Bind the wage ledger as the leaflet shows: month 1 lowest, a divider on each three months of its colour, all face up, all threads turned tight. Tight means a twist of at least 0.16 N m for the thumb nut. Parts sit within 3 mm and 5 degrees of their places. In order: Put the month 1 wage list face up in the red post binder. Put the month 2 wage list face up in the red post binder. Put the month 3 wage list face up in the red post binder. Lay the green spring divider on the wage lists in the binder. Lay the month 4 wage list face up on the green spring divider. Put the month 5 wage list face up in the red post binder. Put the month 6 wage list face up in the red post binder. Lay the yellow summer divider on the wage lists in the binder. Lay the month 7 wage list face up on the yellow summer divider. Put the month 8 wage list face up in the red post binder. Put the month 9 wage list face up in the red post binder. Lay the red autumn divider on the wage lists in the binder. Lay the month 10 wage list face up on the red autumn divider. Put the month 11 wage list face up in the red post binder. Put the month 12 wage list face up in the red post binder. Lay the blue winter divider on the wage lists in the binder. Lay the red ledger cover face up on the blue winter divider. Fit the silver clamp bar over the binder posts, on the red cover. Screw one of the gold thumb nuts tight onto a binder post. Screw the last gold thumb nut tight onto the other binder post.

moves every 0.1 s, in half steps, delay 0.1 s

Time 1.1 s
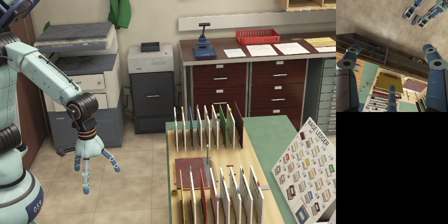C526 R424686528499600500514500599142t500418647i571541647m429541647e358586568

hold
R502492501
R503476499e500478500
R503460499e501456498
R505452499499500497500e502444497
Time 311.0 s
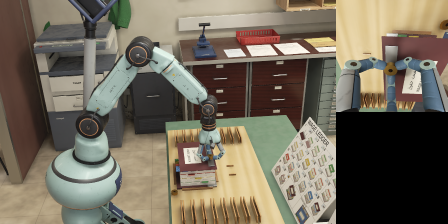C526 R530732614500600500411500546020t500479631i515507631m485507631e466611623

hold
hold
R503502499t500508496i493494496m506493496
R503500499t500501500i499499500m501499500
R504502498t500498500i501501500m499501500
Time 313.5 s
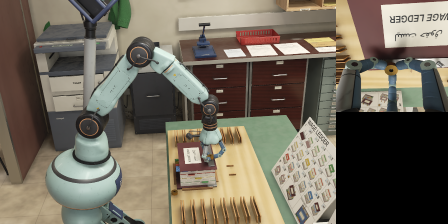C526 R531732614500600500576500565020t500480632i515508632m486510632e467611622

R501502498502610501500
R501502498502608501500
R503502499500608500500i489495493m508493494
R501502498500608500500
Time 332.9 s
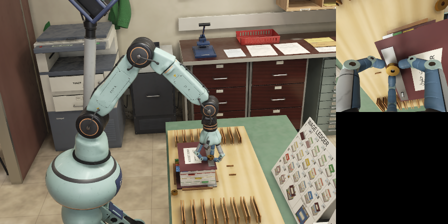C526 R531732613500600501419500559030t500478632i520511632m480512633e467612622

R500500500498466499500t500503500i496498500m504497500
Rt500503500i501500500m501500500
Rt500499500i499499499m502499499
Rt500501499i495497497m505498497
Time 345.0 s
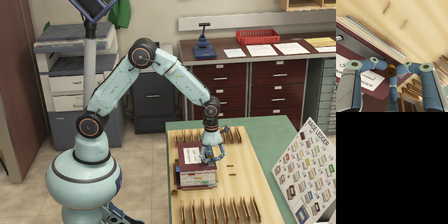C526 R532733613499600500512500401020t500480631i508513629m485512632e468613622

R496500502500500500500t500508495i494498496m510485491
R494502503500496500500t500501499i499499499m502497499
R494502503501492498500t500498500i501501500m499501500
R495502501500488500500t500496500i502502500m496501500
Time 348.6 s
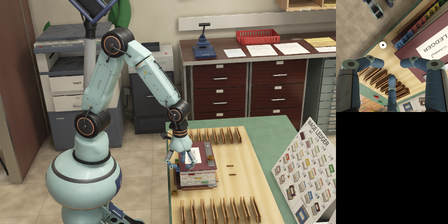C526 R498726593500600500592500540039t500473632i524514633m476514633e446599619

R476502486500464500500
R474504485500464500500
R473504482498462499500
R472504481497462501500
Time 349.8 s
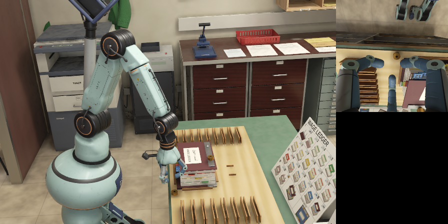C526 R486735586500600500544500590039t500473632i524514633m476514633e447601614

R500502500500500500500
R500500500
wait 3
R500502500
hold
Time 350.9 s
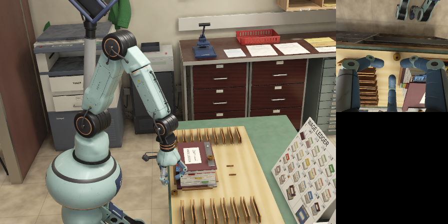C526 R487737586500600500544500590039t500473632i524514633m476514633e449601613

R505550503
R504558505
R505556507
R506550510
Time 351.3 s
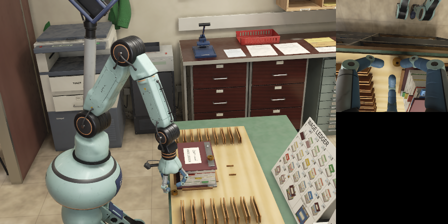C526 R488750587500600500544500590039t500473632i524514633m476514633e458608609

R506542510
R504534509
R504528509
R503522506
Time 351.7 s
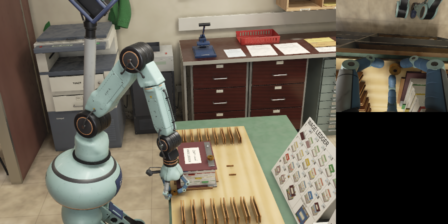C526 R489757589500600500544500590039t500473632i524514633m476514633e465613607

R501514503
hold
hold
Rt500505500i496497500m504497500
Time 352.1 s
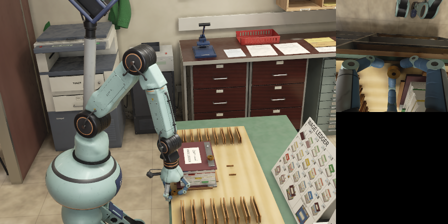C526 R489758589500600500544500590039t500473632i524514632m476514633e466614606

hold
Rm504497500
Rt500503500i496498500m505497500
Ri496498500
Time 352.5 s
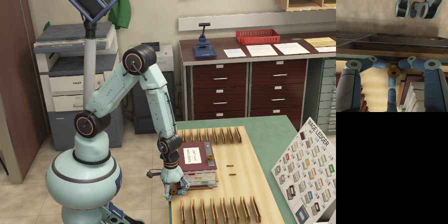C526 R489759589500600500544500590029t500478632i520511632m480511633e466614606

Rt500502500i496498500m501500500
Rt500503500i500501500
Rt500503500i501501500m500501500
Rt500504500
Rt500504500
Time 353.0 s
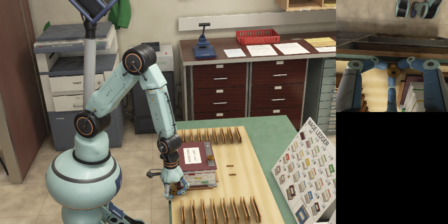C526 R489759589500600500544500590026t500482632i520511632m480512633e466614606

hold
Rt500503500
Rt500503500
Rt500499500m501500500
Rt500501498i495497497m505497497
Rt500504497i491495495m509495495
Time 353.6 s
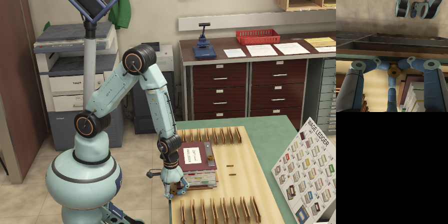C526 R489758589500600500544500590024t500485633i520511633m480512633e466614606

Rt500507495i488494493m511493493
Ri490495494
Rm510495494
Rt500505497
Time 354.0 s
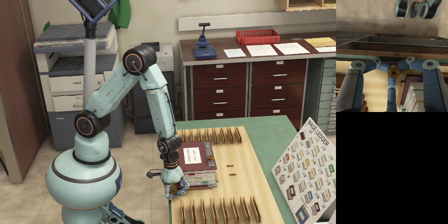C526 R489759589500600500544500590021t500486631i518510631m481510632e466614606

hold
R500496500
R499482495
R496464491
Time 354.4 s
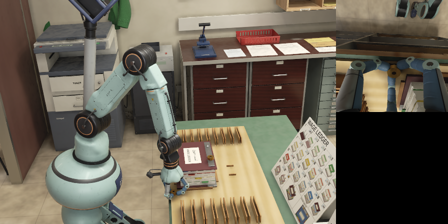C526 R489757589500600500544500590021t500486631i518510631m482510632e465613607

R494452487
R494448487
R495442493500496500500
R498438496500492500500
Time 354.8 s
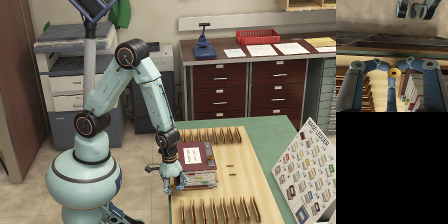C526 R488747587501600500544499590021t500486631i518510631m482510632e455606610

R500434500499482502500
R503432502499470502500
R511440513502464501500
R522450526502462501500
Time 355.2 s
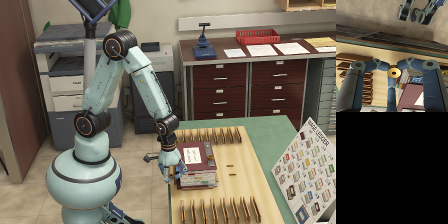C526 R488733587500600500528500596021t500486631i518510631m482510632e445599616

R532466537500462500500
R536478542500464500500
R536486542500464500500
R533492542500462500500i490496495m511496494
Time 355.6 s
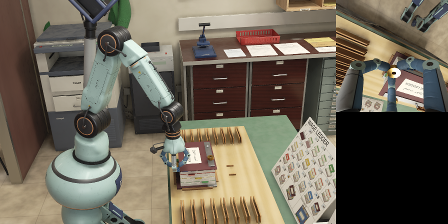C526 R494726595500600500500500600021t500486631i518510631m482510632e443598620

R532494540500462500500
R531496539500464500500
R532498537501462498500
R530498536503462499500
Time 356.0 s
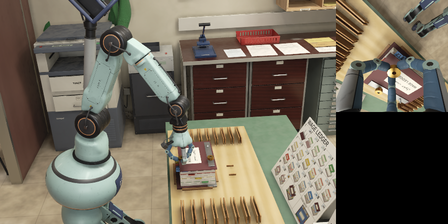C526 R501725604500600499472501596021t500486631i518510632m482510632e445599622

R530498536502462501500
R530500536500464500500
R529500538501464498500
R529500538501462498500
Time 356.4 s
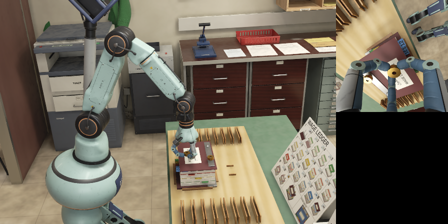C526 R509725612500600500443500582021t500486631i518510632m482510632e449600624

R532500537500462500500
R533500538500462500500
R532500540500464500500
R531500541500464500500
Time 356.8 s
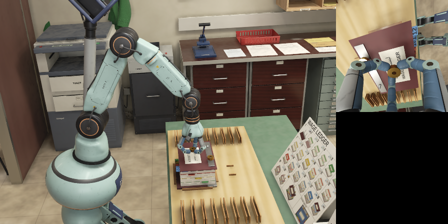C526 R515725620499600500424500566021t500486631i518510632m482510632e453602626

R535500543501462498500
R537500544501464498500
R541500549500464500500
R541500552500462500500
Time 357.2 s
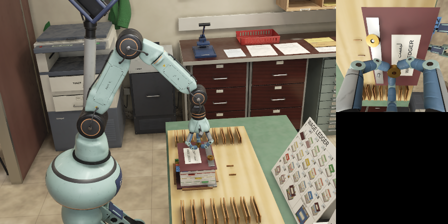C526 R522725629500600500409500542021t500486631i518510632m482510632e458605629

R541500552501464498500
R538504545501470498500
R526512531500478500500
R514520515500488500500
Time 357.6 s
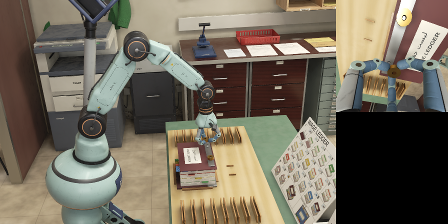C526 R531726640500600499401500517021t500486631i518510632m482510632e464609632

R504514505
R500504500
hold
hold
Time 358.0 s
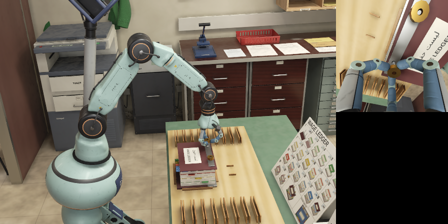C526 R532728641500600500401500515021t500486631i518510632m482510632e465610633

R500500500i488495493m513496493
R500504500t500506497i486494492m514495492
R501506498t500507496i486494491
R501508498500504500500
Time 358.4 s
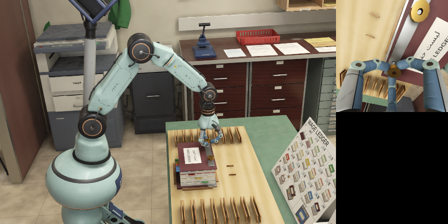C526 R532729641500600500401500516020t500487631i518510631m482510632e466611633

R500508500500512500500
R498506499502524501500m514494491
R498506499502532501500
R499506497500536500500
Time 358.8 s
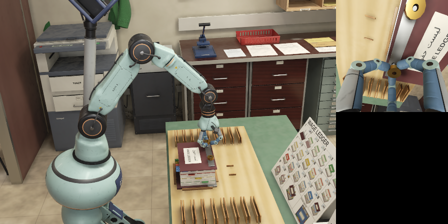C526 R532731640500600500406499534020t500487631i518509631m482510631e466611633

R500508500500536500500
R500508500500538500500
R498506499500538500500
R498506499500534500500
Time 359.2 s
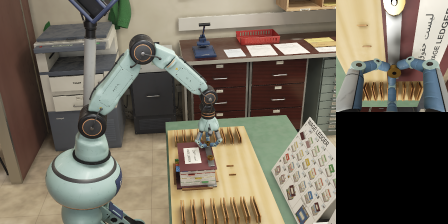C526 R532732640500600500418500557020t500487631i518509631m482510631e467612633

R500508500500530500500
R500506500500520500500
R500500500500492500500i485496492m513494492
hold
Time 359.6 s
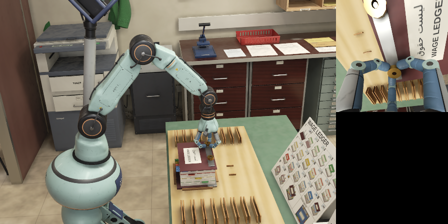C526 R532733640500600500423500564020t500487631i518509631m482510631e467612633

hold
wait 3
Rt500504498i490497495m510497495
R500500500500498500500t500501499i497499499m503499499
Rt500498500i501501500m499501500
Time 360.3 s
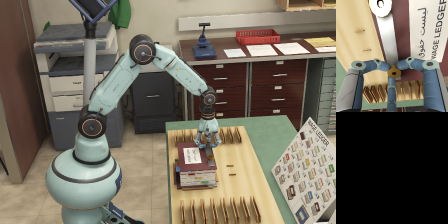C526 R532732640500600500422500563020t500487631i518510631m481510631e467612632

Rt500496500i503501500m497501500
Rt500491500i505503500m495503500
Rt500489501i506504501m495504501
Rt500492501i504503501
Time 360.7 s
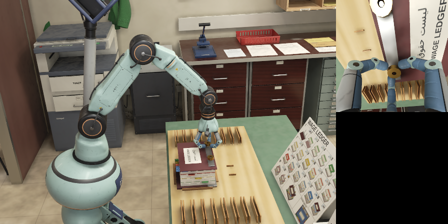C526 R532733640500600500422500563033t500478631i523512631m477512632e467612632

Rt500496501i500500501m500501501
R499500502i498499501
R498498503m502499500
R496498502
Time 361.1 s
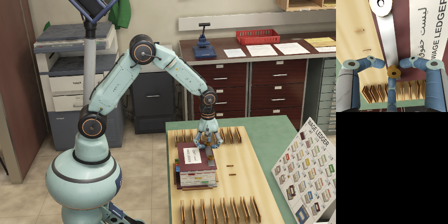C526 R531732640500600500422500563036t500474632i523513633m477513632e467612633

R496498502
R496498502
hold
hold
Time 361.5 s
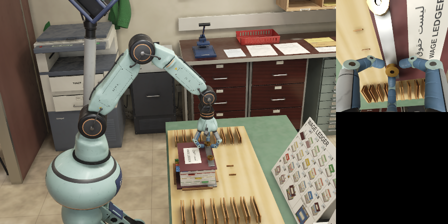C526 R531732641500600500422500563035t500474632i522513633m477513632e467611633

Rt500504500i495498500m504498500
hold
Ri495498500m504498500
Rt500503500i496497500m504498500
Rt500503500i497498500m504498500
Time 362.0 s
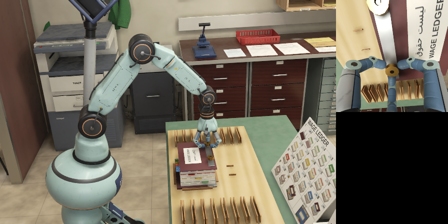C526 R531732641500600500422500563027t500478632i518511633m481511632e467611633

Rt500503500i500499500m500500501
Rt500503500m499500500
Rt500501499i496497498m504498498
Rt500503497i491495495m508495495
Rt500505496i488493493m512493493
Ri489494493
Rm510495494
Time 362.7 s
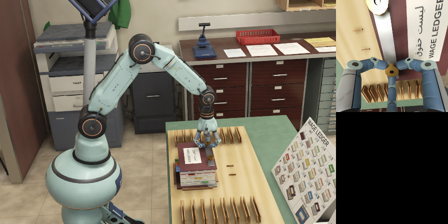C526 R531732641500600500422500563021t500481632i516509633m484510632e467611633

Rm509495494
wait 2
R502498501500524500500
R502498501500552500500
R500500500500578500500
R500500500500596500500
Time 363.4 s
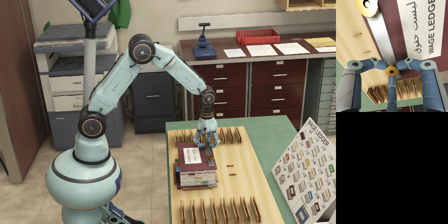C526 R531732641500600500440500580021t500481632i516509633m484510632e467611633

R502498501502606501500
R502500501503606499500
R501500498500606500500
R501498498500606500500
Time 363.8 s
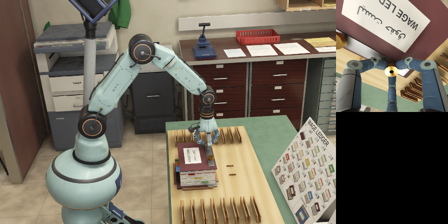C526 R531732641500600500515500599021t500481632i516509632m484510632e467611633

R500500500502606501500
R500500500502606501500
R501498498502606501500m508494495
R501498498500604500500
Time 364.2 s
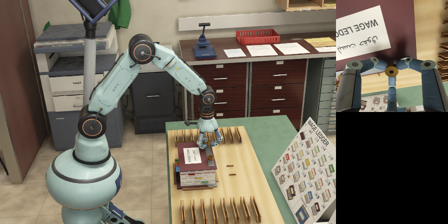C526 R531732641500600500587500550021t500481632i516509632m484510632e467612633

R500500500500606500500
R500500500501606498500
R500498500503606499500
R498498499502604501500
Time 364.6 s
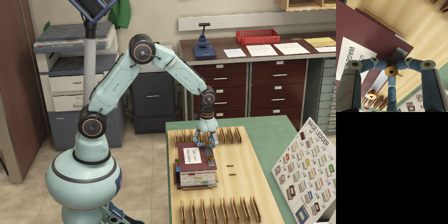C526 R531732641500600500596500474021t500481632i515509632m483509632e467611633

R498500499502606501500
R498500499500606500500
R498498499500608500500
R500500500502606501500
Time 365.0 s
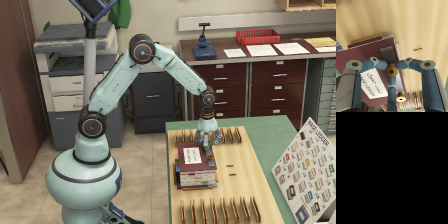C526 R531732641500600500557500418021t500481632i516509632m484509632e467612633

R500500500502606501500
R500498500500606500500
R499498502500606500500
R499500502501606498500
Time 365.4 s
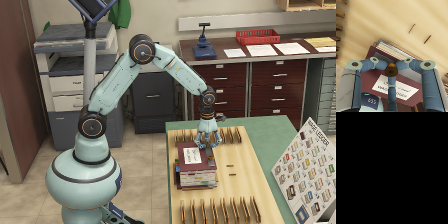C526 R531732641499600500481500402021t500481632i515509632m483509632e467612633

R500500500500606500500
R499498502500600500500
R499500502500586500500
R502500501500564500500t500504498i493496496m506495496
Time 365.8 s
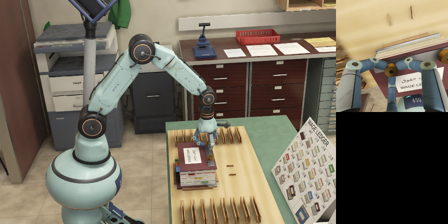C526 R531732641500600500418500443021t500481632i516509632m484509632e467611633

R502498501500534500500t500501499i497499499m502498499
R502498501500504500500t500499500i501500500m499500500
R502500501500474500500t500497500i502501500m497501500
R502500501500448500500t500495500i504502499m496502499
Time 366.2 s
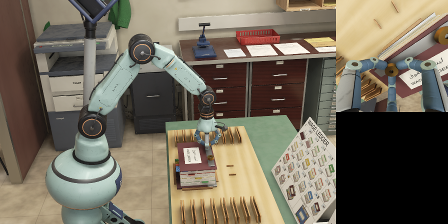C526 R531732641500600500409500458024t500480632i517510633m482510633e467611633

R502500501500422500500
R500500500500400500500t500498500m498502500
R498500499498392499500i502501500
R498500499498394499500i502501500
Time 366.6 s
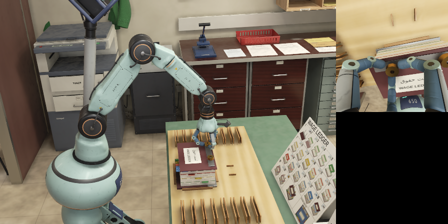C526 R531732641500600500460500408032t500475632i520511632m479512632e467611633

R500500500500392500500
R500500500500390500500
R500500500498392499500
R500500500498392499500t500499500
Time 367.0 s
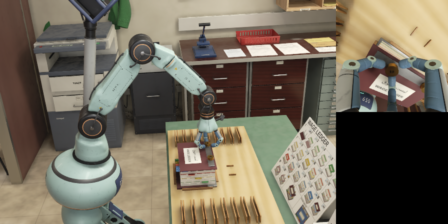C526 R531732641500600500530500404033t500476632i522512632m479512632e467611633

R500500500500390500500t500499500
R500500500500392500500t500499500
R500500500498394499500t500500501
R500500500498392499500
